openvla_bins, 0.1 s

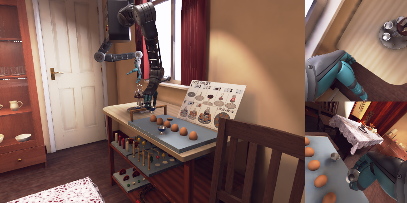R -6 30 1236, 2 98 20, -49 18 -85, 42, tips 15 18 124, 24 76 125, 6 75 125, -10 41 60. L -188 -220 1954, -69 72 6, -71 -64 -29, 96, tips 15 12 123, 21 -106 124, 4 -106 125, -13 -107 122. Base. Camera 436, -1 -98 -21

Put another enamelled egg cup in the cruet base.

119 123 144 127 129 130 74 128 128 128 128 128 128 128 128 128 128 128 128 128 128 128 128 128 128 255 128 128 128 128 128 128 128 128 128 128 128 128 128 128 128
